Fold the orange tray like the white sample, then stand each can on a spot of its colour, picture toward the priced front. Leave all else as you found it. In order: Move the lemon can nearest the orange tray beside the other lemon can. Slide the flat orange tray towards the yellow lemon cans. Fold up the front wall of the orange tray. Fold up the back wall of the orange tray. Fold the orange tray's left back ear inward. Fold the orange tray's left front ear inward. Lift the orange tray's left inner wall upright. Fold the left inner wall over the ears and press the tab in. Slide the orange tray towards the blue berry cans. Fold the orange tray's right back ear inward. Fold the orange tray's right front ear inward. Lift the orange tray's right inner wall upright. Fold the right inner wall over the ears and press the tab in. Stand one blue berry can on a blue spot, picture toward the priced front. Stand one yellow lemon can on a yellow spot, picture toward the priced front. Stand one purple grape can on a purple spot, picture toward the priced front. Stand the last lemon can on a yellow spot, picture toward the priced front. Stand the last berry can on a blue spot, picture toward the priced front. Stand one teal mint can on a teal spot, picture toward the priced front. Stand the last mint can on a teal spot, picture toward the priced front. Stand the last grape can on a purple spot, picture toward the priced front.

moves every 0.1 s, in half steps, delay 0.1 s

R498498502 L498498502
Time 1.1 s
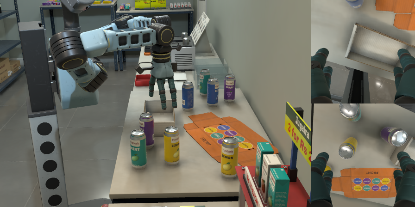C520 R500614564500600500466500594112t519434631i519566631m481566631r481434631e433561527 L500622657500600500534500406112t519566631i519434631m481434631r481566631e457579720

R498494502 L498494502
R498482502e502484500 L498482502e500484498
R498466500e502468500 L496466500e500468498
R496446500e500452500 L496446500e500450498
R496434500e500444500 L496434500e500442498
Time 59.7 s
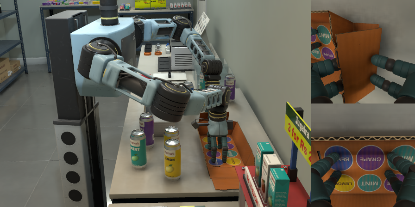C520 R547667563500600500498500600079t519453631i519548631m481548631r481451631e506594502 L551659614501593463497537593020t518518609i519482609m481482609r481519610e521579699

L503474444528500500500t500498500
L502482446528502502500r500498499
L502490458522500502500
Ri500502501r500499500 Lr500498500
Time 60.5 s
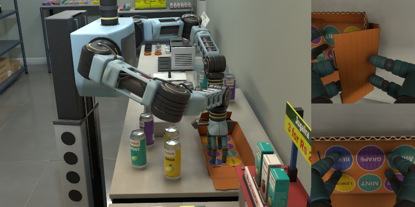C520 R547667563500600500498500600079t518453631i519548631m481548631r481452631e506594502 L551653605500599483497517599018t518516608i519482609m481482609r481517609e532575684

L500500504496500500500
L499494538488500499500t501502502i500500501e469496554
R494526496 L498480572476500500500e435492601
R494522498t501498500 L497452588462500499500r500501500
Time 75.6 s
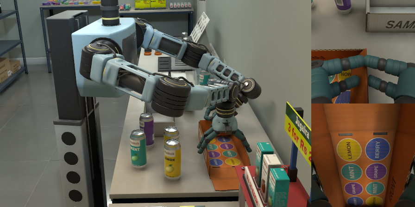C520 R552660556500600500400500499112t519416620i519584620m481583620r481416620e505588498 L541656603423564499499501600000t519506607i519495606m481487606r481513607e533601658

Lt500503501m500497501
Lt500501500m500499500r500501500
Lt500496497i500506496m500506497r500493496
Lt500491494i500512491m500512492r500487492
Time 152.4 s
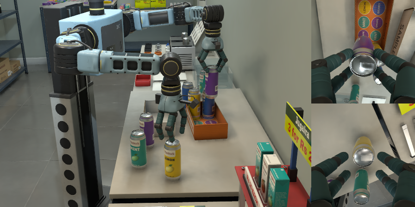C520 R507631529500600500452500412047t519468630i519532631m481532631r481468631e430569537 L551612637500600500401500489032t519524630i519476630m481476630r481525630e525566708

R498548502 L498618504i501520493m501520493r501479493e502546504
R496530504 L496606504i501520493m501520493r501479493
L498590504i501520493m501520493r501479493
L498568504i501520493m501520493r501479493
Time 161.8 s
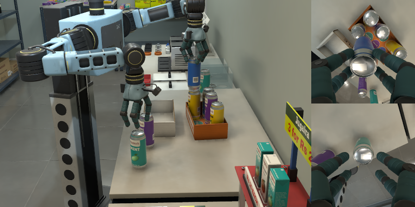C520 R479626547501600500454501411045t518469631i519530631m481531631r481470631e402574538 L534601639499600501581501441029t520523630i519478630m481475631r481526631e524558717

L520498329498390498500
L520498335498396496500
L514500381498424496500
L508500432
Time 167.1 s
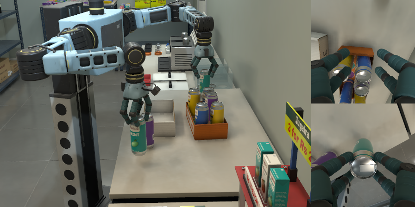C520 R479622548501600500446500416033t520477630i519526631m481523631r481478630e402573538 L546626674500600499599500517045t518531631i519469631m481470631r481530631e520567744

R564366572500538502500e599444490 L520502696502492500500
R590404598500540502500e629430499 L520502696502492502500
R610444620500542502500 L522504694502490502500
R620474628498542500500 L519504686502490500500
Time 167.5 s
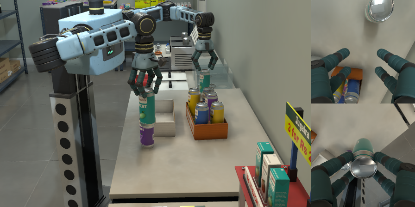C520 R489603558500600500430500429033t519477630i519526631m481523631r481478630e415566536 L550626704501600499598500521045t518531631i519469631m481470631r481530631e506569764

R623490633500542500500 L512504640
R623498635500542498500 L505502585502496500500
R625498635500542498500e653460571
R625500635500542498500e645464586
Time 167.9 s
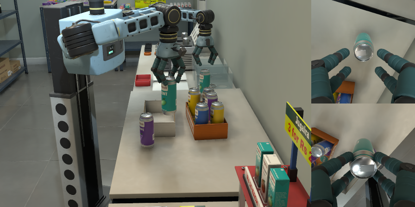C520 R508601578499600499416499446033t519477630i519526631m481523631r481478630e439557541 L553627724500600499597500525045t518531631i519469631m481470631r481530631e494572774

R625500635500542498500
R625500635500542496500
R625498635500542496500
R625500635502542496500
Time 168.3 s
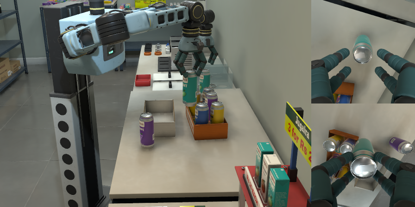C520 R528601598499600499406498466033t519477630i519526631m481523631r481478630e462552555 L553627725500600500597500525045t518531631i519469631m481470631r481530631e494572775

R625500635502542496500
R618500628500540496500
R586500596500530496500
hold
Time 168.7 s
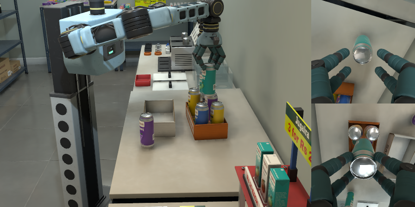C520 R548601618498600500401498487033t519477630i519526631m481523631r481478630e479552579 L553627725500600500597500525045t518531631i519469631m481470631r481530631e494572775

Ri501475491m501478492r501521492
Ri501475491m501478492r501521493
Ri501475491m501478492r501521493
R498498500i501475491m501478492r501520493
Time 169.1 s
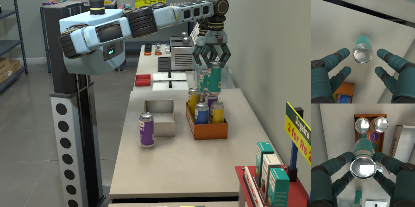C520 R552601623500600500400500492033t519477630i519526631m481523631r481478630e483554590 L553627725500600500597500525045t518531631i519469631m481470631r481530631e494572775

Ri501475491m501478492r501521492
Ri501475491m501478492r502521492
Ri502475491m502478492r502521492
Ri502475491m502478492r502521492
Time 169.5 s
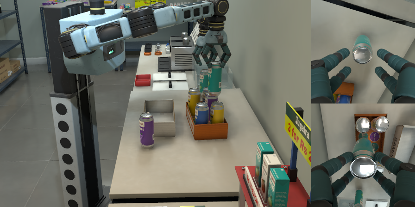C520 R552601623500600500400500492033t519477630i519526631m481523631r481478630e483554590 L553627725500600499597500525045t518531631i519469631m481470631r481530631e494572775

R494498496i502475491m502478492r502521492 L496496496
R493498493i502475491m502478492r502521492 L497496494
Ri502475491m502478492r502521492
Ri502475491m502478492r502521492
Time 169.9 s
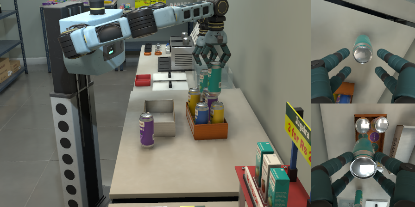C520 R552601623500600500400500492033t519477630i519526631m481523631r481478630e483554590 L553627725500600500597500525045t518531631i519469631m481470631r481530631e494572774

Ri502475491m502478492r502521492
Ri502475491m502478492r502521492
Ri502475491m502478492r502521492
Ri502475491m502478492r502521492
R496500498i502475491m502478492r502521492 L498500498500498500500t500502500i500498500m500498500r500502500
R496530498i502475491m502478492r502521492 L496516496500482500500
R496566498i502475491m502478492r502521492 L497536492500466500500
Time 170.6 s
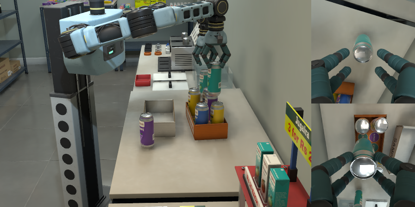C520 R552601623500600500400500492033t519477630i519526631m481523631r481478630e483554589 L553627724500600499597500525046t518531631i519469631m481470631r481530631e494572774

R496598500i502475491m502478492r502521492 L497552492500464500500
R496616500i502475491m502478492r502521492 L497560494
R496620500t498515495i502475491m502478492r502521492 L496554498
R496618500i502475491m502478492r502521492 L496544500
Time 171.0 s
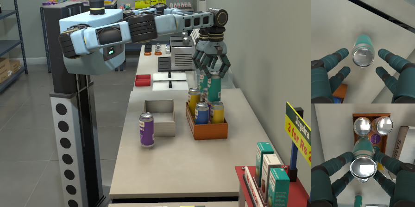C520 R552614623500600500400500492033t519477630i519526631m481523631r481478630e484559587 L553633723500600499592500540049t518533631i519468631m481468631r481532631e495573774

R496606500i502475491m502478492r502521492 L496528500
R496592500i502475491m502478492r503520492
R496570500i502475491m503478492r503520493
R496552500i503475491m503478492r503520493
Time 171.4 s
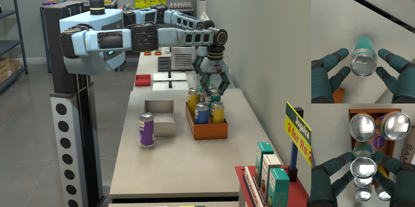C520 R552631623500600500400500492033t519477630i519526631m481523631r481478630e485567586 L553639723500600499591500541049t518533631i519468631m481468631r481532631e495574774

R496530500i503475491m503478492r503520493
R496514498i503475491m503478492r503520493
Ri503475491m503478492r503520493
Ri503475491m503478492r503520493
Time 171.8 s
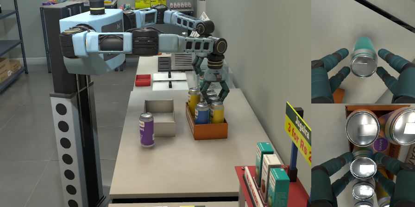C520 R552638623500600500400500492033t519477630i519526631m481523631r481478630e485571587 L553639723500600499591500541049t518533631i519468631m481468631r481532631e495574774

Ri503475491m503478492r503520493
Ri503475491m503478492r503520493
Ri503475490m503478492r503520492
R496500500i503475490m503478492r503520492
Ri503475491m503478492r503520493
Ri503475491m503478492r503520493 L500498500
Ri503475491m503478492r503520493
Ri503475491m503478492r503520493
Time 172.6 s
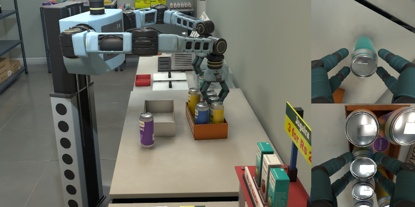C520 R552638623500600500400500492033t519476630i519525631m481523631r481478630e485571586 L552639723500600499591500541049t518533631i519468631m481468631r481532631e495574774

Ri503475491m503478492r503520493
Ri503475491m503478492r503520493
Ri503475491m503478492r503520493
Ri503475491m503478492r503520493
Rt499508498i502486496m502487497r502512497 Lt500489500i500511500m500510500r500490500
Rt500501500i500499500m500499500r500501500 Lt500496500i500506499m500505500r500495500
R496482498t500498500i500502500m500502500r500498500 Lt500497500i500503500m500502500r500497500
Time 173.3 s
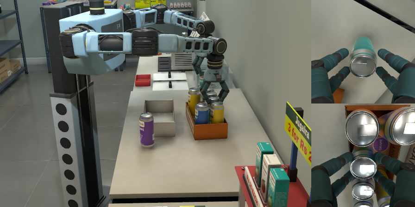C520 R552638623500600500400500492033t519476630i519526631m481524631r481478631e485571586 L553639724500600499591500541044t518530631i519470631m481470631r481530631e495574774

R496450498t500496500i500504500m500504500r500496500 Lt500498500i500502500m500502500r500498500
R479426488500496500500r500496500 Lt500491498i500512497m500512498r500488497
R443422467500492500500i500502500m500504500r500495500e470442431 Lt500486496i500522493m500521494r500479494
R402440446500484500500t500498500r500496500 Li500519494m500519494r500481494
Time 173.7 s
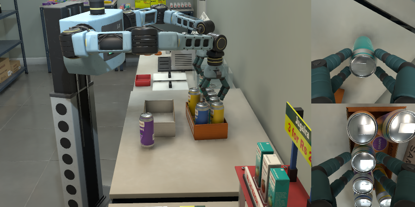C520 R551633623500600500400500492041t519472630i519529631m481527631r481474631e484568585 L553639724500600499591500541035t518525631i519474631m481472631r481527631e495574774

R372464427500478500500r500497500 Lt500491497i500516495m500518495r500482495
R354484418500474502500r500498500
R349496415500472502500t500499500m500501500
R345500415500472504500 L498484498
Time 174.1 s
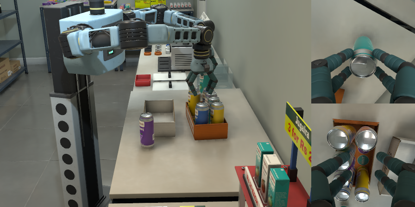C520 R535626614502600499402501482043t519471630i519530631m481529631r481471631e474560567 L553639724500600499591500541030t519523630i519477630m481474631r481526631e495574774

R345502415500472502500 L498456500
R344502417502472504500 L498414498502502498500t500491498i500517495m500519494r500481494
R345502415502472504500t500499501 L496372498502506498500t500490497i500519494m500522493r500478493
R345502415500470504500 L493344487502510500500t500488497i500521493m500524492r500476492e507470493
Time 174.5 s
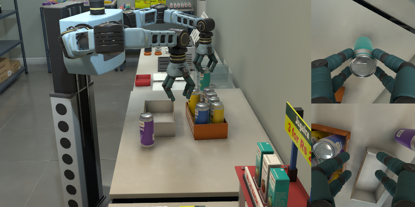C520 R513626601502600499405501468044t519470630i519530631m481530631r481470631e456559549 L553635724500600499591500541029t519523630i519477630m481474631r481526631e495573774

R345502415500470502500 L489332467500512500500t499488496i500522492m500525491r500474491e524462482
R365502429500474502500 L483346434500514500500i500521492e541454467
R408502452 L477380394500516500500
L472420359500518500500
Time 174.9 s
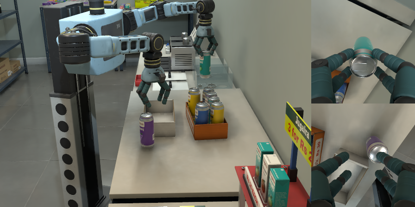C520 R489626588502600500411501454045t519469631i519530631m481530631r481470631e431563538 L552611720501600499593500536028t519522630i519478630m481474631r481526631e497569772

L469458337500518500500
L468480327500518502500
L465492322500516502500
L461496320500516500500e574468380
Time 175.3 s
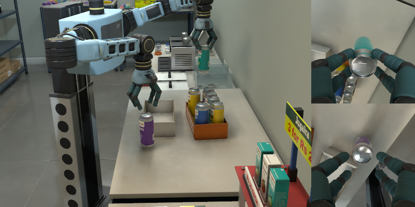C520 R484626585500600500413500451045t519469631i519530631m481530631r481470631e424565537 L548601697500600500596499527028t519522630i519478630m481474631r481526631e508562761

L459498320498516500500e565468371
L461500320498518500500
L463500320498518500500
L463500320498518500500
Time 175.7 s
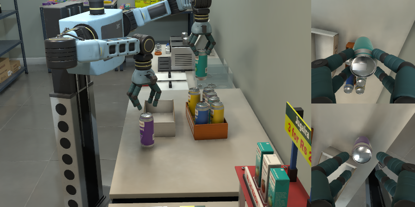C520 R484626585500600500413500451045t519469631i519530631m481530631r481470631e424565537 L542601670500600501598500519028t519522630i519478630m481474631r481526631e519557742

L463500320498516500500
L465498345496514500500
L475498394
hold
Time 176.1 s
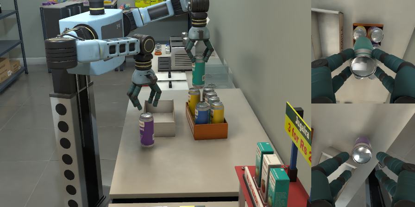C520 R484626585500600500413500451045t519469631i519530631m481530631r481470631e424565537 L537601643500600501599500510028t519522630i519478630m481474631r481526631e523555717

hold
hold
hold
hold
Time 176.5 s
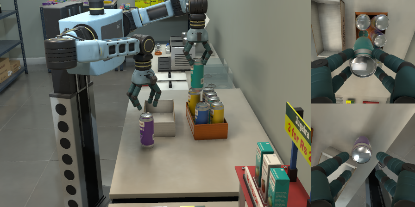C520 R484626585500600500413500451045t519469631i519530631m481530631r481470631e424565537 L535601636500600500600500508028t519522630i519478630m481474631r481526631e523555711

hold
L498498502
R500500504
L500500506
